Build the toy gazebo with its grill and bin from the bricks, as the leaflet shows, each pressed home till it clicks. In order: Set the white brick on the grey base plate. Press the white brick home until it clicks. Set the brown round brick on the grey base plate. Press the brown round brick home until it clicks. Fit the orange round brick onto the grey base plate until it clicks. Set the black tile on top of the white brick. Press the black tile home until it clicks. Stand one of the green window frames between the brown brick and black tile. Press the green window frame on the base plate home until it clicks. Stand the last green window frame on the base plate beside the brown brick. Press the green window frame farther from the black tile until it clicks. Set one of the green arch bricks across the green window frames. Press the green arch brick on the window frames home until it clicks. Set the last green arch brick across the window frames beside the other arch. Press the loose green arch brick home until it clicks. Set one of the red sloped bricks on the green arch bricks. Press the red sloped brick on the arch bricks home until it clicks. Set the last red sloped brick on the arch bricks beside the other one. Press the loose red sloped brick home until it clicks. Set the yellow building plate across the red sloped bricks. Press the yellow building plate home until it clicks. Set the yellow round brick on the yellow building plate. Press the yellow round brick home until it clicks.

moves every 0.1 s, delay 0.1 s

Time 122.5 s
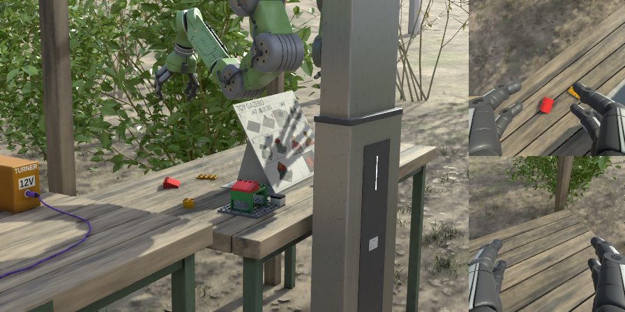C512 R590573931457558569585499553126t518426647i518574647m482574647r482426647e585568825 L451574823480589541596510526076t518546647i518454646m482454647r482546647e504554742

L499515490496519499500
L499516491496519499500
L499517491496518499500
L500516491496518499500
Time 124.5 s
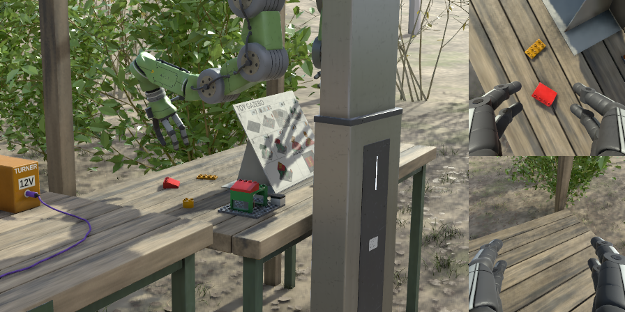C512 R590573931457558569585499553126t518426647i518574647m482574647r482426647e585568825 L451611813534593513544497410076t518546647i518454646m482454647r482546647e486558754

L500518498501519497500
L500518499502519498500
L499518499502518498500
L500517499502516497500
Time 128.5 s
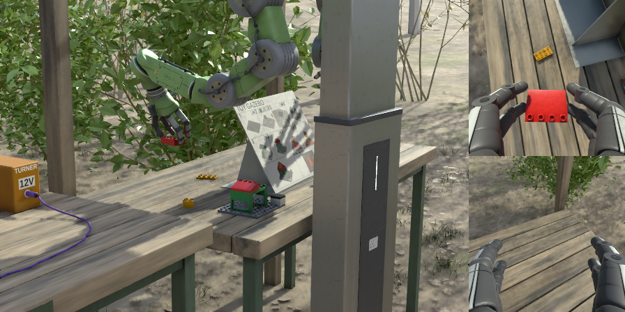C512 R590573931457558569585499553126t518426647i518574647m482574647r482426647e585568824 L453602807529590533575500434057t518537646i518464647m482462647r482538647e497560742

L509493484500487500500m500506499
L508497487500490500500r500493499
L504499491m500507499
L501500496500498499500m500507500
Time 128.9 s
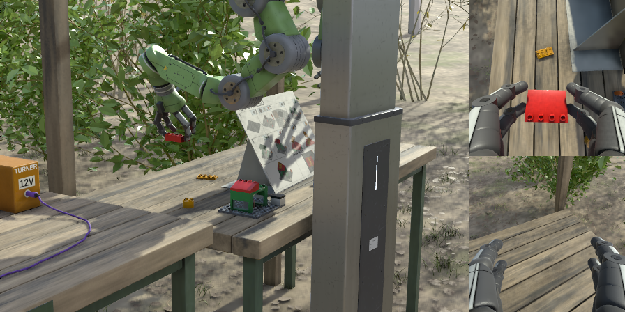C512 R590573931457558570585499553126t518426647i518574647m482574647r482426647e585568825 L456600802523590537584501446057t518537646i518464647m482462646r482538646e504560736

L500500499m500508500
Lr500492500
hold
Lm500508499
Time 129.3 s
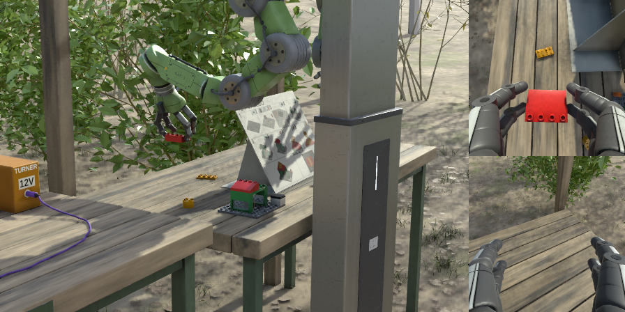C512 R590573931457558569585499553126t518426647i518574647m482574647r482426647e585568825 L456600802524590537584500446057t518537646i518464647m482462647r482538647e503560736

Lm500509499 B499500500
B497500500
Lr500491499 B496500500
B494500500
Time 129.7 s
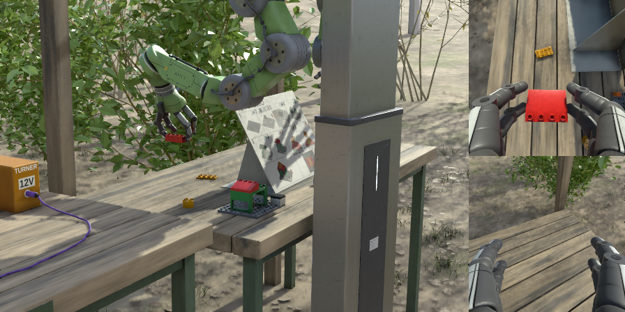C512 R591573930457558569585499553126t518426647i518574647m482574647r482426647e586568824 L457600802524590537584500446057t518537646i518464647m482462647r482538647e504560736

Lr500491498 B493500500
Lm500510498r500490498 B491500500
B491500500
B490500500
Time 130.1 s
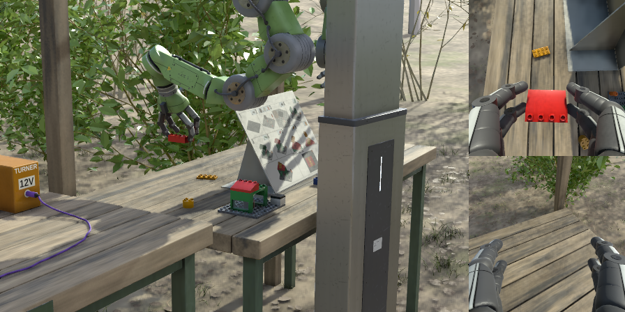C512 R594573928457558569585499553126t518426647i518574647m482574647r482426647e588568822 L459600800524590537584500446057t518537646i518464647m482462647r482538647e507560734

B490500500
B489500500
Lr500490498 B489500500
Lm500511498r500489498 B490500500
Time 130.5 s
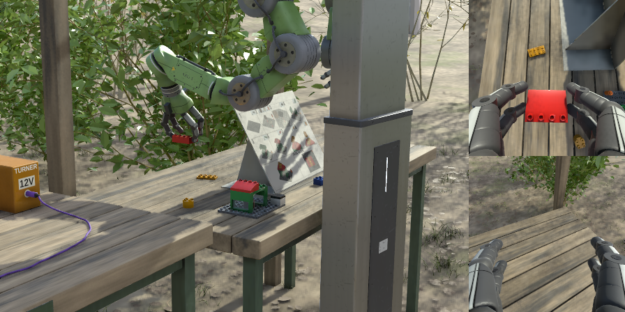C512 R597573925457558569585499553126t518426647i518574647m482574647r482426647e592568819 L463600797524590537584500446057t518537646i518464647m482462647r482538647e510560731

B491500500
B492500500
Lm500511499 B492500500
B494500500
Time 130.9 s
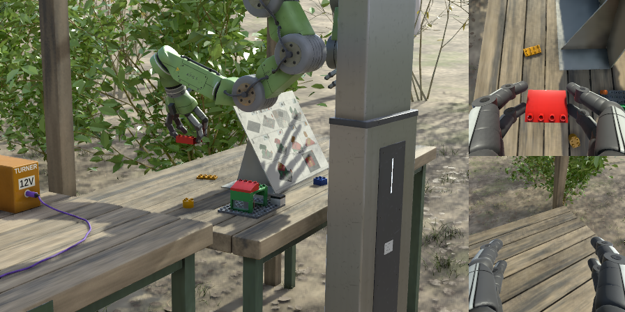C512 R600573923457558569585499553126t518426647i518574647m482574647r482426647e595568817 L466600795524590537584500446057t518537646i518464647m482463646r482538646e513560729

Lr500488499 B496500500
Lm500512499 B498500500
hold
B498500501
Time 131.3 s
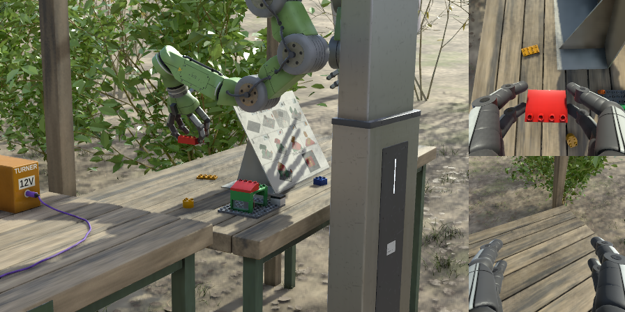C512 R601573922457558570585499553126t518426647i518574647m482574647r482426647e596568816 L467600794524590537584500446057t518537646i518464647m482462647r482537647e514560728

B497500501
Lm500513498 B496500500
B494500499
Lr500487498 B492500500
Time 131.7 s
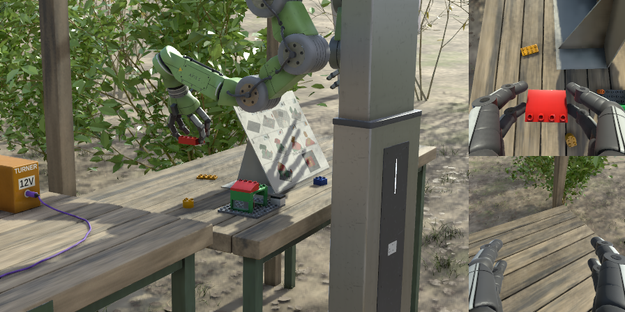C512 R602573921457558569585499553126t518426647i518574647m482574647r482426647e597568815 L468600793524590537584500446057t518537646i518464647m482463647r482538647e515560727

B491500500
B491500500
Lm500513498 B490500500
B489500501
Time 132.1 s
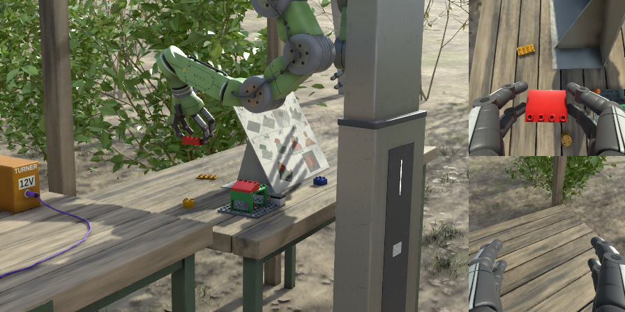C512 R605573919457558569585499553126t518426647i518574647m482574647r482426647e600568812 L471600790524590537584500446057t518537646i518464647m482463647r482537647e518560724

Lm500514498 B489500500
Lr500486498 B490500500
Lm500514497 B490500500
B491500500
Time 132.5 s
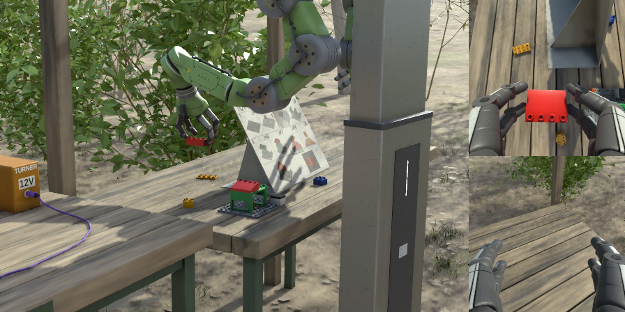C512 R608573916457558569584499554126t518426647i518574647m482574647r482426647e603568810 L474600787524590537584500446057t518537646i518464647m482463647r482538647e521560722

B492500500
B493500500
Lr500485497 B494500500
B496500500
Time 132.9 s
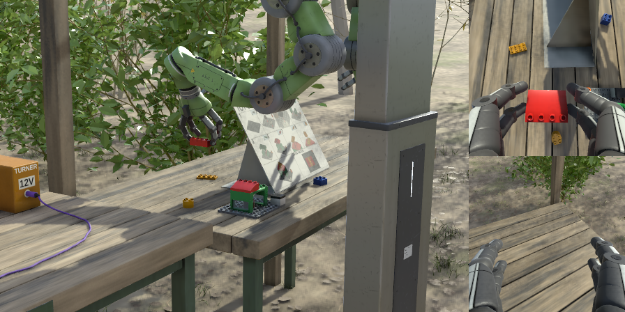C512 R610573914457558569584499554126t518426647i518574647m482574647r482426647e605568808 L476600785524590537584500446057t518537646i518464647m482463646r482538647e524560720

Lm500514498
Lm500515498
B499500500
B497500500
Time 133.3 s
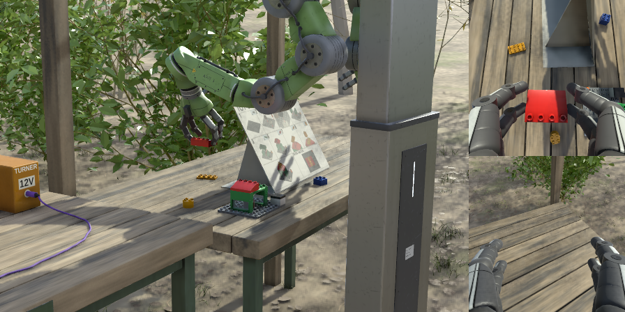C512 R611573914457558569584499554126t518426647i518574647m482574647r482426647e606568807 L477600785524590537584500446057t518537646i518464647m482462646r482537646e524560719

B495500500
Lm500516498 B493500500
Lr500485498 B492500500
B491500500
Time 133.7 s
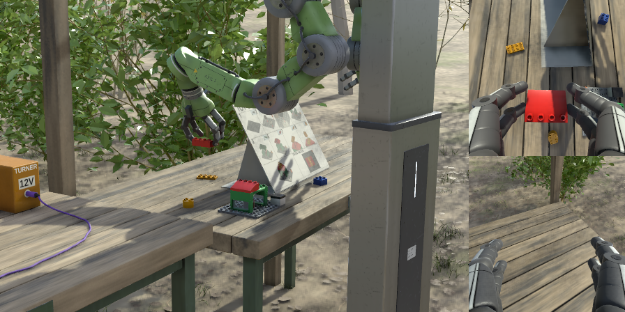C512 R613573912457558569584499554126t518426647i518574647m482574647r482426647e608568806 L479600783524590537584500446057t518537646i518464647m482462647r482537646e526560717

B490500500
B490500500
Lm500516497 B490500500
Lr500484497 B490500500
